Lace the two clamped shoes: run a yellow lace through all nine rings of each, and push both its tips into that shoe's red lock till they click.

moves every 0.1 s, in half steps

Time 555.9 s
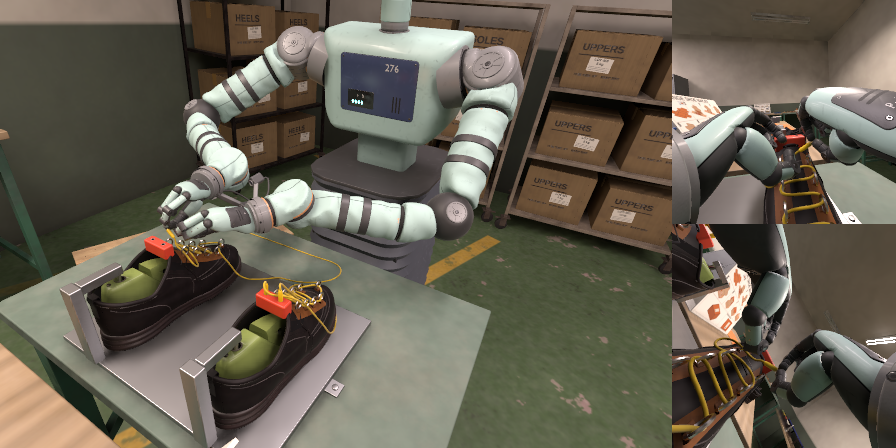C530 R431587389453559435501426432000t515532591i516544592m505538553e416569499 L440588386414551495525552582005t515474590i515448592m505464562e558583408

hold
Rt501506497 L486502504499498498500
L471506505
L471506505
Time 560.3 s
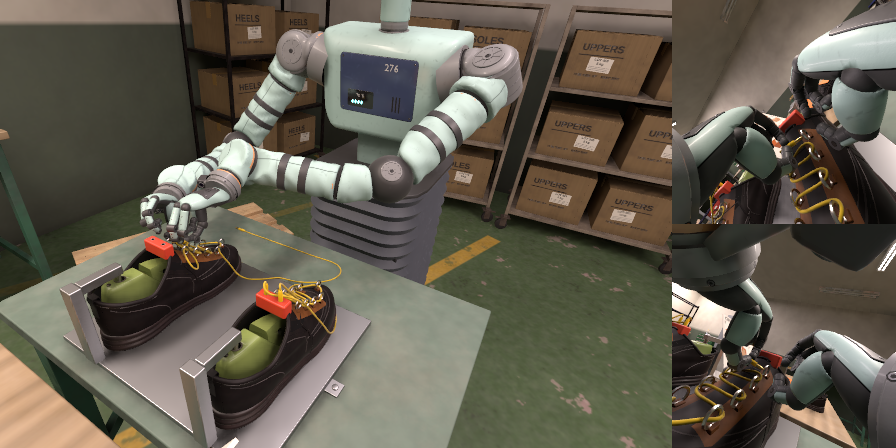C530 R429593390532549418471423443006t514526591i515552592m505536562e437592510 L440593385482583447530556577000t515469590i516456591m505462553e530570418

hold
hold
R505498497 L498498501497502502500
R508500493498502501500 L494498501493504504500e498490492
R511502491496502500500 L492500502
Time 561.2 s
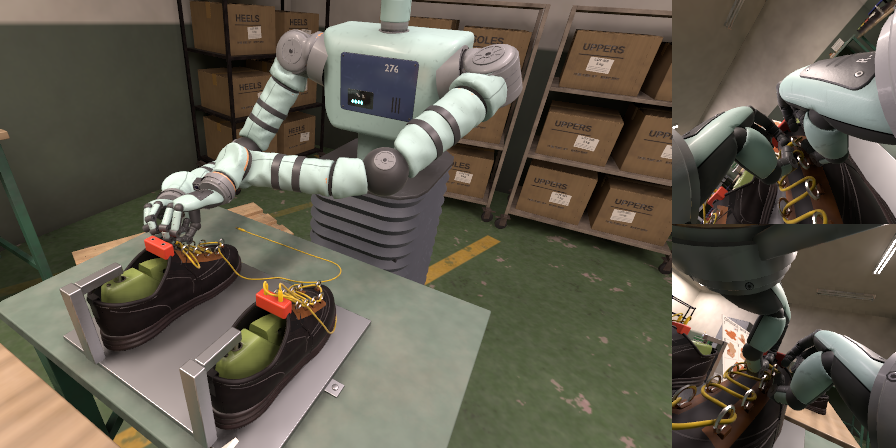C530 R431594388530547417470422445006t514526591i515552592m505536562e442595507 L436594386480581445531558575000t515469590i516456591m505462553e527566418

Rt500503500i500497500 Le496496500
R505498497t500505500i500494500
hold
Rt500499499i500499499
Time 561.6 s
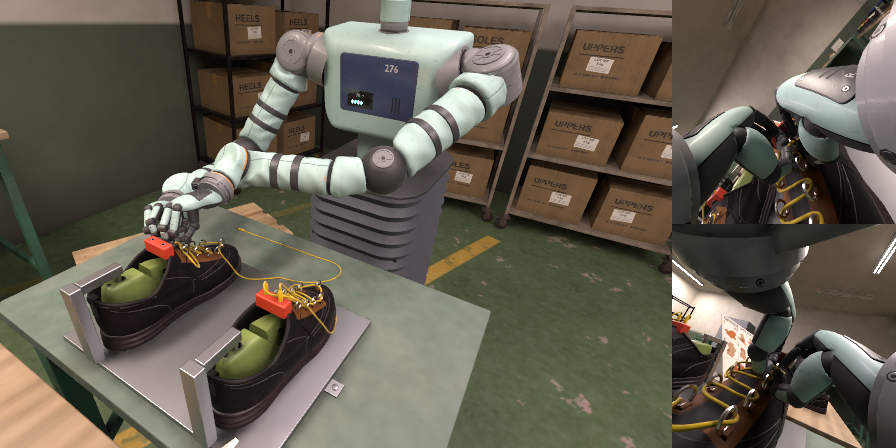C530 R431594387530546417470422446000t514530591i515550593m505536562e442595506 L435594386480581445531558575000t515469590i516456591m505462553e526566418

Rt501500498i501497497m500500499
R503498501t501502498i501494496m500500497
Rt501504498
Rt500504499i501493497m500500497
Rt500503499i501495498m500500497
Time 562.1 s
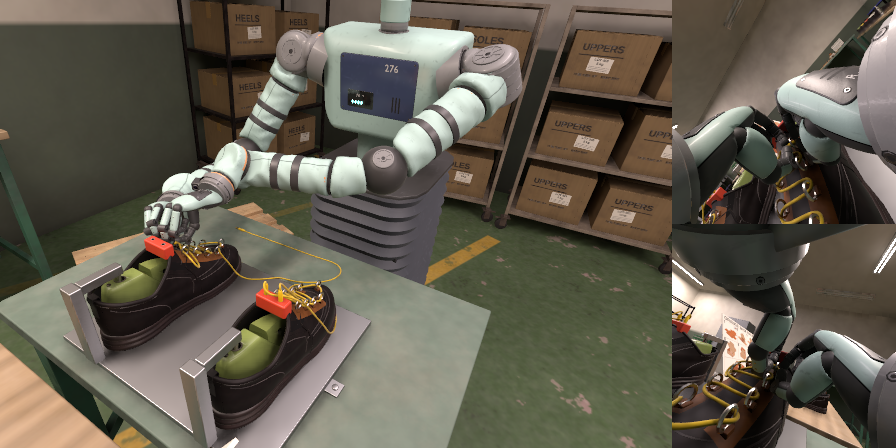C530 R431595387530547417470422445000t515532588i516546590m506536560e442595506 L435594386480581445531558575000t515469590i516456591m505462553e526566418

hold
Rt500501500i500499500m500500497
hold
Rm500500499
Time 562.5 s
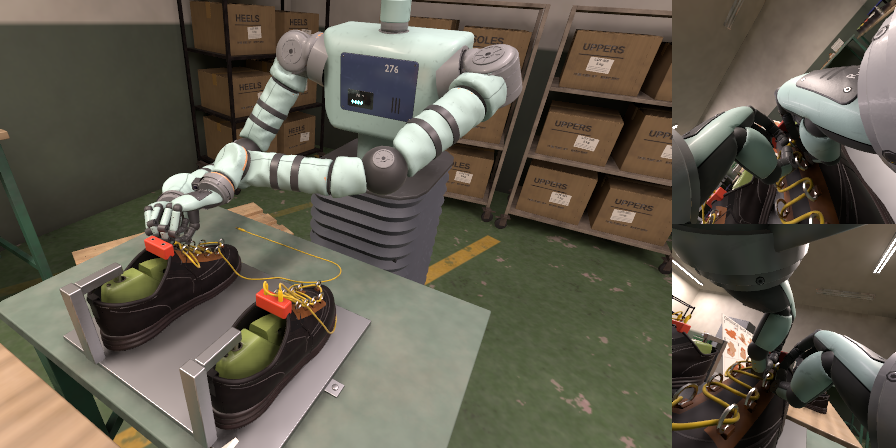C530 R431595387530547417470422445000t515532589i516545590m506536556e442595506 L435594386480581445531558575000t515469590i516456591m505462553e526566418

Rt500500499m500500501
Rt500499500i500501500m500500502
Rt500498500i500502500
Rt500497500i500503500
Rt500497500i500503500
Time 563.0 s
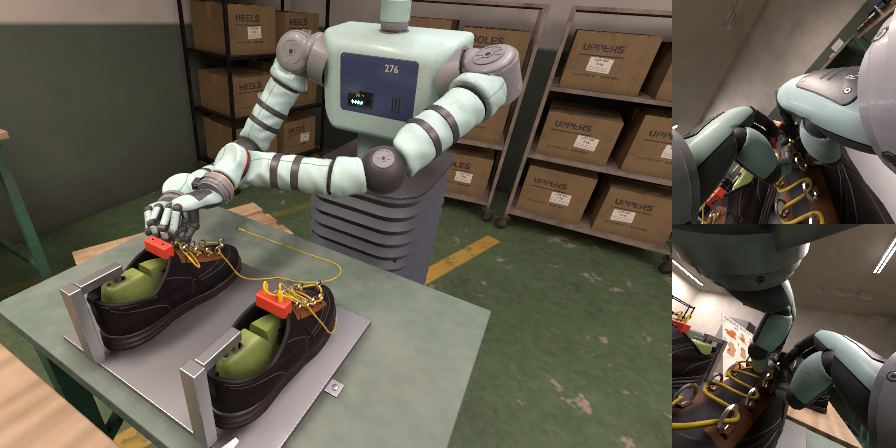C530 R431595387530547417470422445000t515530589i516547590m506536557e443595506 L435594386480581445531558575000t515469590i516456591m505462553e526566418

Ri499504500
hold
Rm500500501
Rt500499501i500501501m500500503
Rt500498501i500501501m500500504
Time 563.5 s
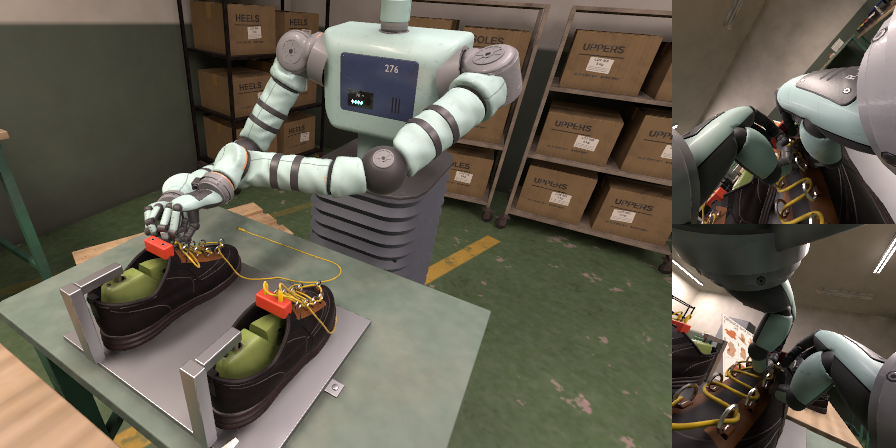C530 R431595387530547417470422445003t515528589i515551591m506536559e442595506 L435594386480581445531558575000t515469590i516456591m505462553e526566418

Ri500501501
Rt500504501i500497501m500500502
R503498498t500505501i500496501
Rt500502501i500495500
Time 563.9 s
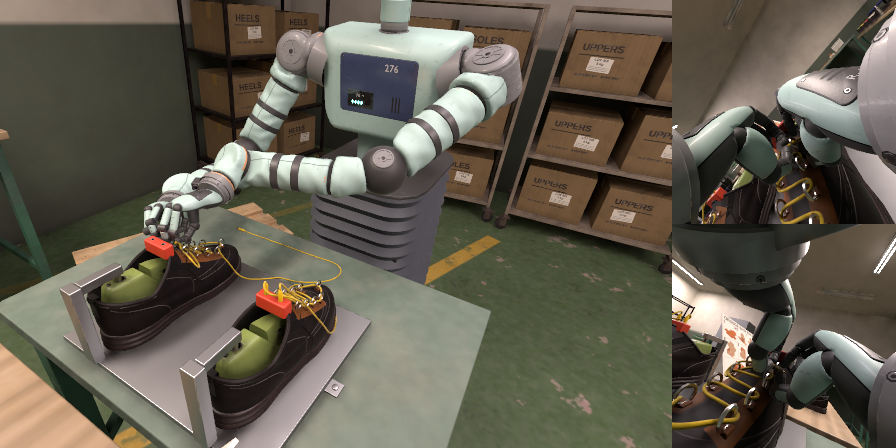C530 R431595387530547417470422445000t514530590i515550593m506536562e443595506 L435594386480581445531558575000t515469590i516456591m505462553e526566418

Rt501500499i501498498
Rt501502498i501496496m500500498
Rt501504497i501494495m500500497
hold
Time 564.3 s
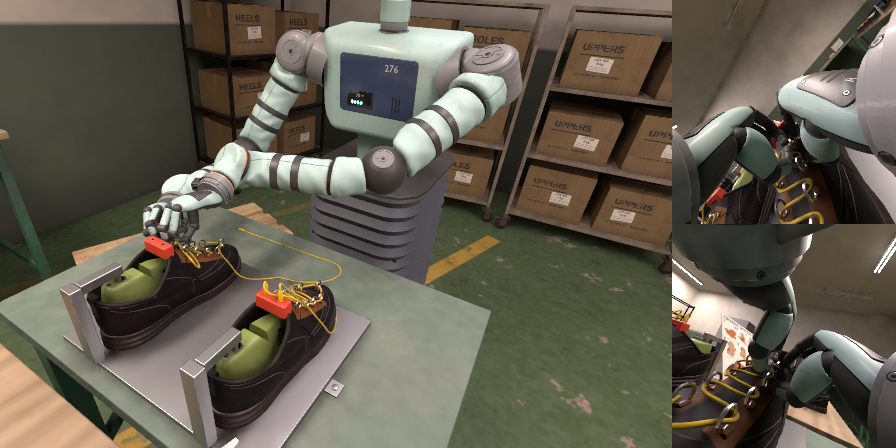C530 R431595386530547417470422445000t515532588i515549591m506536560e443595505 L435594386480581445531558575000t515469590i516456591m505462553e526566418

Rt500504499i501493497m500500497
Rm500500497
Ri500498500
Rm500500497
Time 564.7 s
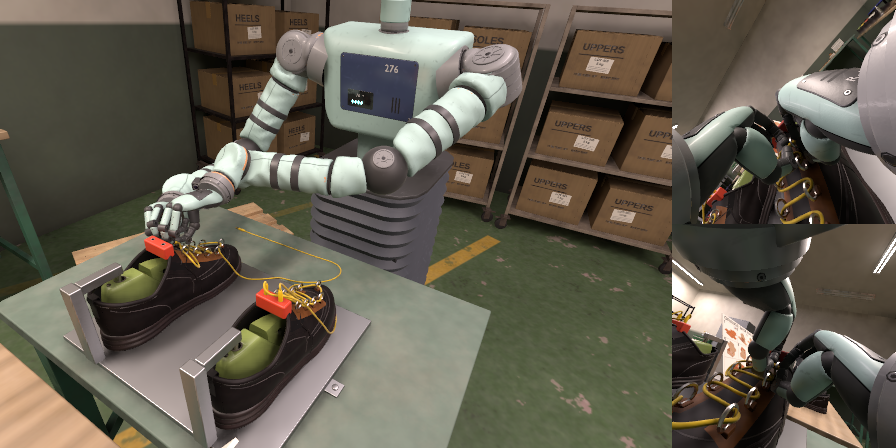C530 R431595387530547417470422445000t515533589i516545590m506536556e443595506 L435594386480581445531558575000t515469590i516456591m505462553e526566418

Rt501504499i501497499
Rt501504498m500500498 Lt501493496i501505496m500500503
R503496501m500501498 L501496502t500500499i499497499m500501506
Rt501505498i501495498 Lt500504500i499492500m500500507e495490499
Ri500495498 Lt500505501i498492501m500499504
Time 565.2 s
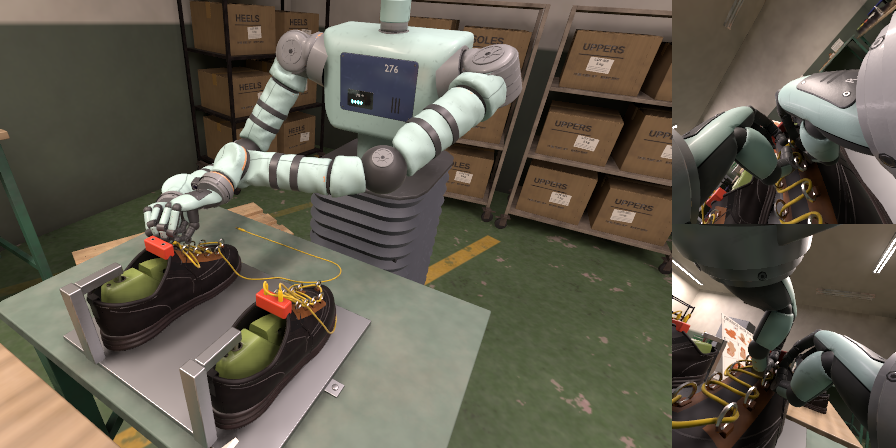C530 R431595387530547417470422445000t515534589i517545591m506537553e443595506 L435594386480581445531558575000t514470589i516453591m505463558e526565418

Rm500501499 Lt500505501i499494501m500499503
R501496502 L505494501t501504501i500498500
R491496505500496504500t500504498i500497499 L507482508502504503500t501503501e507494484
R482498508502496508500t500503499i500498499 L508474514504508507500t500501500m500501501e514490469
